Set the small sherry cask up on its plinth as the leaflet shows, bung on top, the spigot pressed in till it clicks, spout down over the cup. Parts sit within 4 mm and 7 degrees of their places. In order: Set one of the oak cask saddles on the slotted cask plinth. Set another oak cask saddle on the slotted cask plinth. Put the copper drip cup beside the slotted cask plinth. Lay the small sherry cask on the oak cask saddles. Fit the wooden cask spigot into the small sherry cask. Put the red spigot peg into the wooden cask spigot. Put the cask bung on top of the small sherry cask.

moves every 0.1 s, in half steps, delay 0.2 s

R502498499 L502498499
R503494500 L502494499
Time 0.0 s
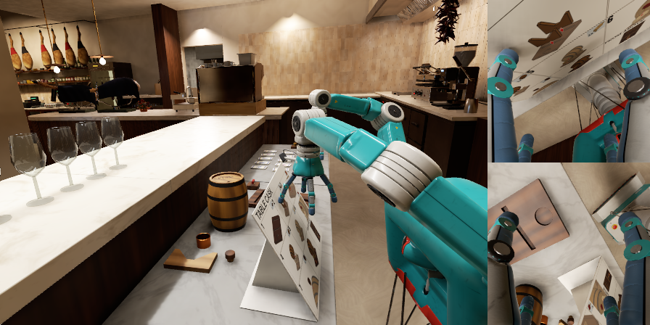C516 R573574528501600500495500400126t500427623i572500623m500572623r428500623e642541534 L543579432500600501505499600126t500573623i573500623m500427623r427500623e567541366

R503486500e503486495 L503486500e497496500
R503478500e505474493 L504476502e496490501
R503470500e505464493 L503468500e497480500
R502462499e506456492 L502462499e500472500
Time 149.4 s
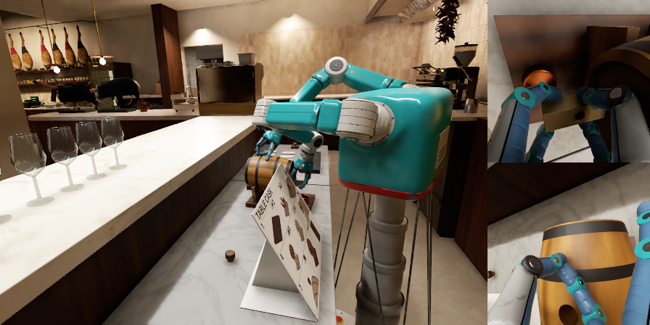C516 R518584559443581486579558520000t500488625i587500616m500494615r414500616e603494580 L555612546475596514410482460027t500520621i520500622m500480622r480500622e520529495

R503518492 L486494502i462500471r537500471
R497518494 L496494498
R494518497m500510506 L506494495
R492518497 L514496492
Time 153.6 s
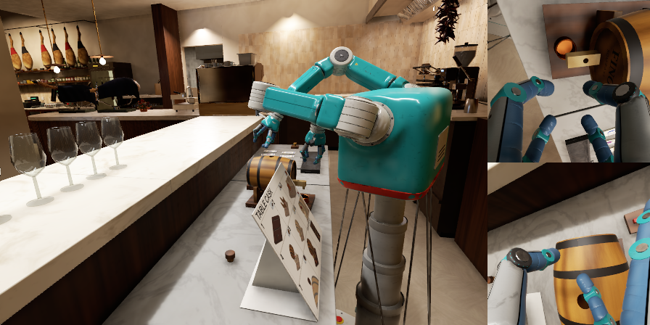C516 R517569560447585496582553521030t500478623i592500612m500522623r404500608e605484575 L568578542487596523407496464045t500529623i530500623m500471623r471500623e517511490

L475506499514498515500e496490493
L485510495509498510500
L496502498
hold
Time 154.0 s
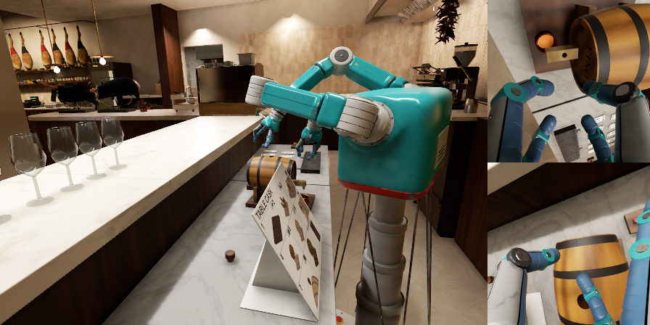C516 R517569560447585496582553521030t500478623i592500612m500522623r404500608e605484575 L562577543479593532408492462045t500529623i530500623m500471623r471500623e516508487

hold
hold
hold
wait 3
B500500505
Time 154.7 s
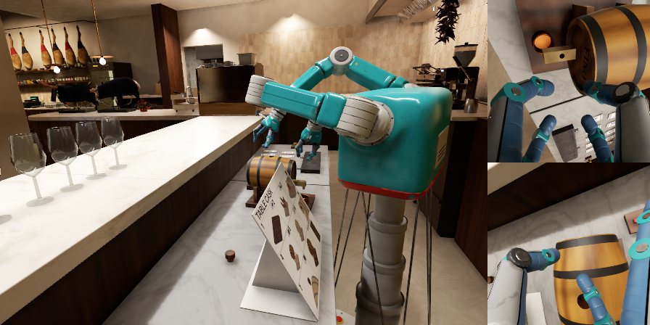C516 R517569560447585496582553521030t500478623i592500612m500522623r404500608e605484575 L562577543479592532408492462045t500529623i530500623m500471623r471500623e516509488

B500500519
B500500537
R500496494 B500501549
L499498496 B500503551
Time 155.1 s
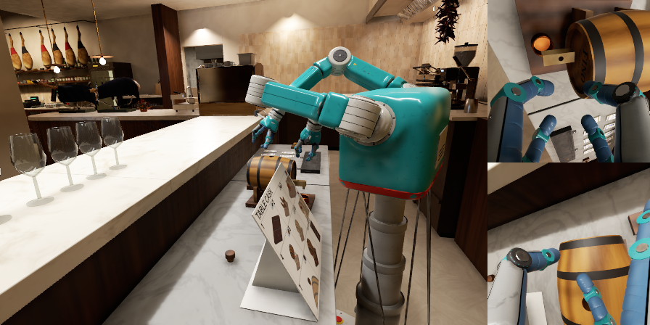C516 R513569554447585493581553525030t500478623i592500612m500522623r404500608e601484574 L560577540477592530410492457045t500529623i530500623m500471623r470500623e516509482

L499498498498500501500 B500505543
B500506527
hold
R504496502 L506498501
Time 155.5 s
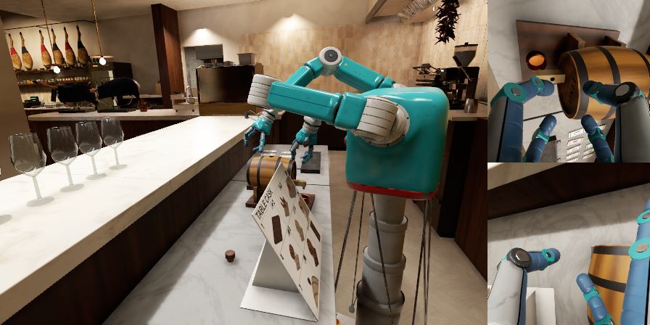C516 R506569541448585487578552535030t500478623i592500612m500522623r404500608e591484571 L554577532473593527416491446045t500529623i530500623m500471623r471500623e518508470

R504496500
hold
hold
hold
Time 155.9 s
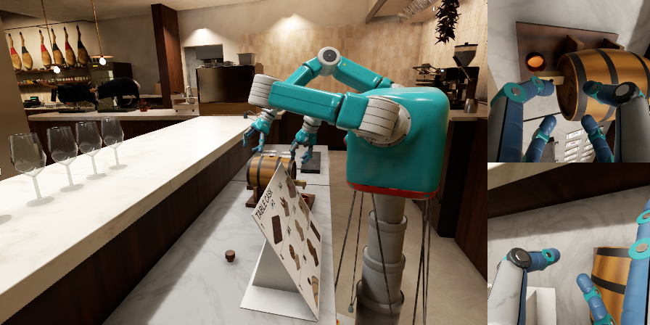C516 R506569541448585487577553535030t500478623i592500612m500522623r404500608e590484572 L554577533473592527416491446045t500529623i530500623m500471623r471500623e518508470

hold
Rt500491500i503500497m500509500r504500503 B500500500
Rt500487501i494500504m500510500r513500509
Rt500489500i495500504m500510500r515500511
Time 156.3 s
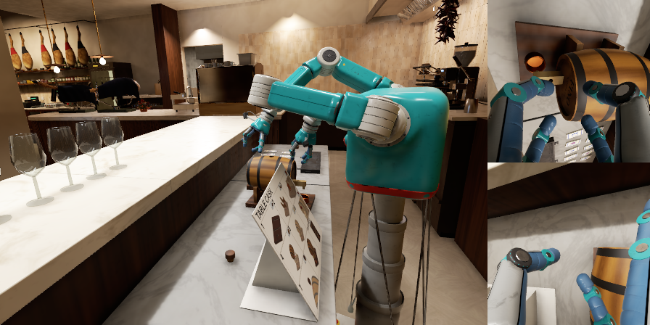C516 R505569541448585487577553535034t500476623i592500612m500523623r405500609e590484572 L553577533473592527416491446045t500529623i530500623m500471623r471500623e517508471

Ri487500508m500507500r516500510
Ri483500509r512500506
Ri482500509r507500503
Ri482500507r505500502
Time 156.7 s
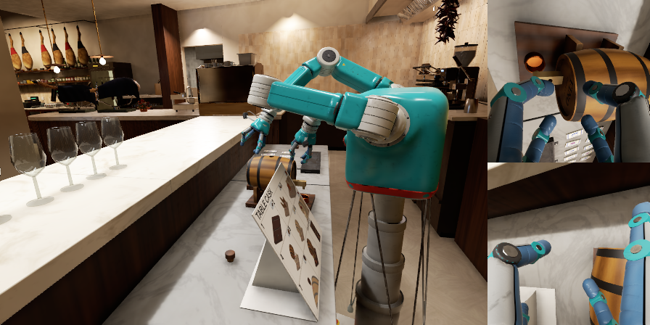C516 R506569541448585487577553535055t500465623i578500621m500534623r422500621e590484572 L553577533473592527416491446045t500529623i530500623m500471623r471500623e518508471

Ri481500506r506500501
Ri481500504
Ri481500503r505500501
Ri481500502r506500501
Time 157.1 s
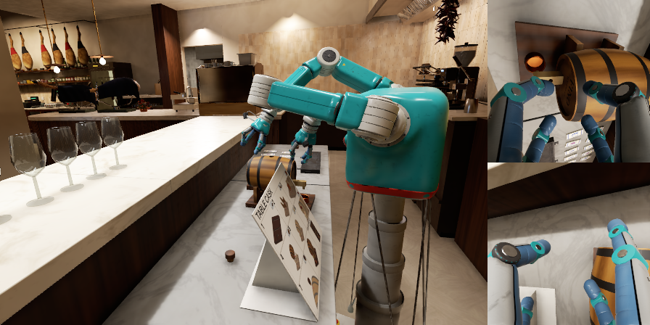C516 R506569541448585487578553535056t500465623i556500629m500534623r430500623e590484572 L553577533473592527416491446045t500529623i530500623m500471623r471500623e518508470

Ri481500500r506500501
Ri481500499r505500500
Ri481500497r516500502
Ri481500496r518500502
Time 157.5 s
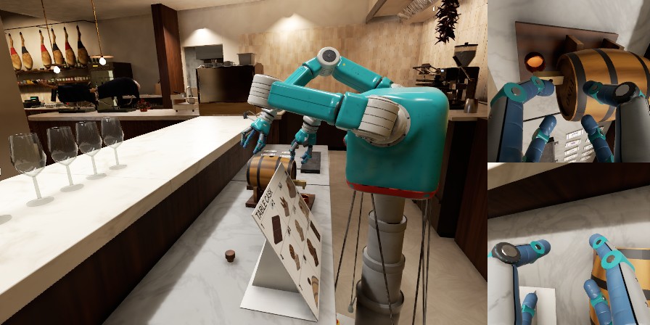C516 R506569541448585487578553535056t500465623i533500631m500534623r436500624e590484572 L553578533473593527416491446045t500529623i530500623m500471623r471500623e518508470

Ri482500495r518500502
Ri482500493r518500500
Ri483500492r518500499
Ri484500491r518500497
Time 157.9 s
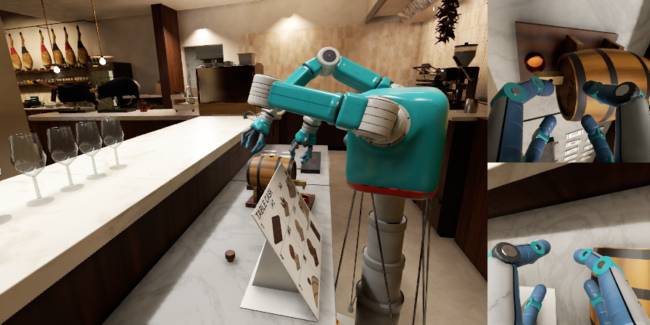C516 R506569541448585487578553535056t500465623i511500625m500534623r457500626e590484572 L553578533473593527416491446045t500529623i530500623m500471623r471500623e518508470

Ri485500490r517500496
Ri485500489r517500495
Ri489500490r516500494
Ri493500492r516500493
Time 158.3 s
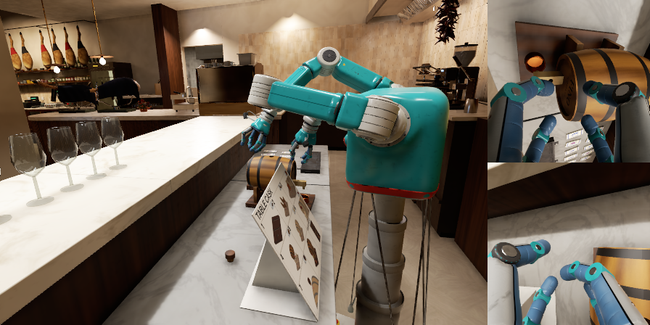C516 R506569541448585487578553535056t500465623i490500612m500534623r480500621e590484572 L553577533473592527416491446045t500529623i530500623m500471623r471500623e518508470

Ri495500493r515500492
Ri496500493r515500492
R502496503503498501500i496500493r515500491
R505494523512486504500i497500493r514500491
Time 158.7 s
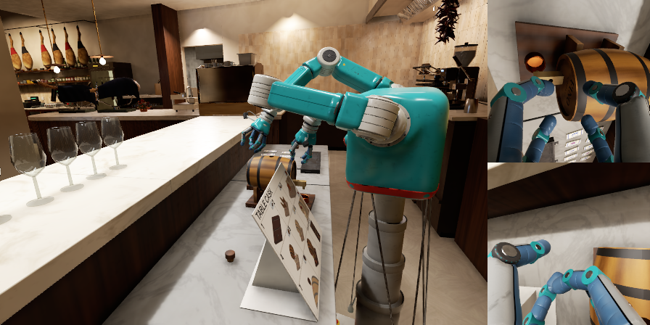C516 R506569541448585487578553535056t500465623i486500604m500534623r487500619e590484572 L553577533473592527416491446045t500529623i530500623m500471623r471500623e518508470

R510492546521474508500i498500494r514500490
R512492563531464508500i498500493r514500490
R512492571537456510500i497500493r513500490
R510496572540452507500i497500492r512500491
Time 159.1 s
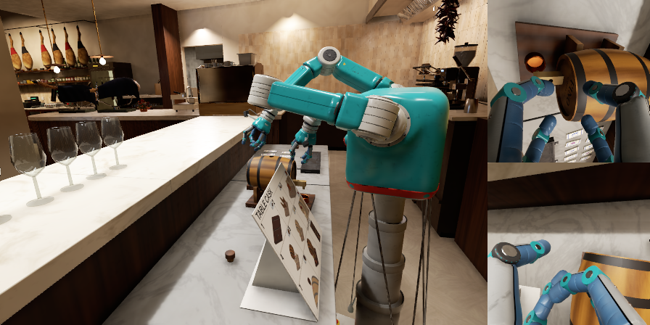C516 R507568550446584490567549555056t500465623i485500597m500534623r494500613e593483577 L553577533473592527416491446045t500529623i530500623m500471623r471500623e518508470

R510498572540452507500i497500492r512500491
R510500567543452508500i498500492r511500492
R509502563543452508500i499500493r510500492
R509504558542452506500i500500493r510500492
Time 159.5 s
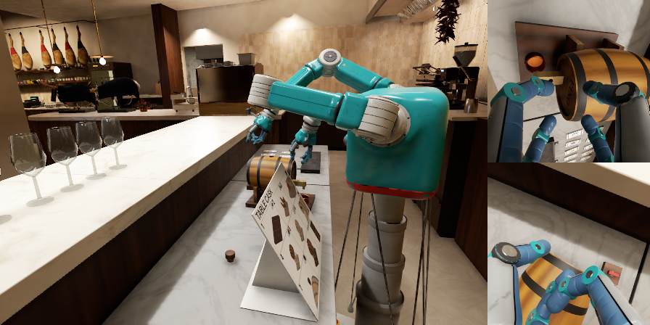C516 R508568565444583495538531587056t500465623i483500587m500534623r502500608e598485588 L553578533473593527416491446045t500529623i530500623m500471623r470500623e518508470

R507508555543452504500i500500495r509500492
R504510552544452503500r507500494
R505512549544452503500e507512519
R505512544544452503500e507510515
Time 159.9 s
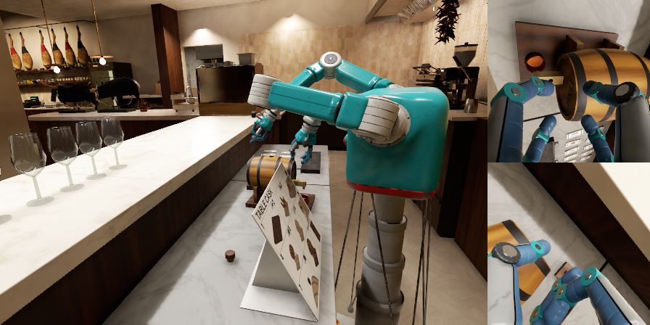C516 R509570577442581500502502600056t500465623i483500579m500534623r510500602e601488595 L553578533473593527416491446045t500529623i530500623m500471623r471500623e518508470

R505514542543452501500e504512514
R503518538543452501500
R502518537542452499500
R505520535544452498500e506528525
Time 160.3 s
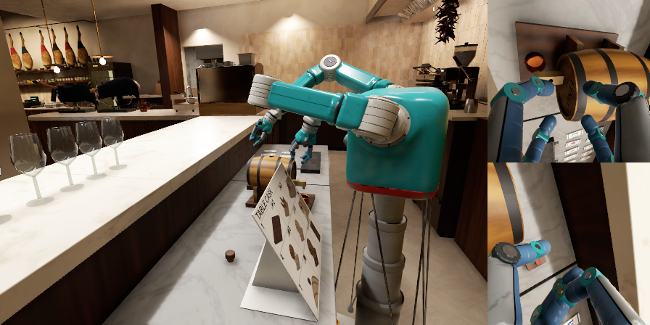C516 R509574588439580504462467587056t500465623i483500579m500534623r510500602e602491598 L553577533473592527416491446045t500529623i530500623m500471623r471500623e518508470

R504520533544452498500
R504522533543452496500
R504522528543452496500e504526517
R504526526543452496500e502526515
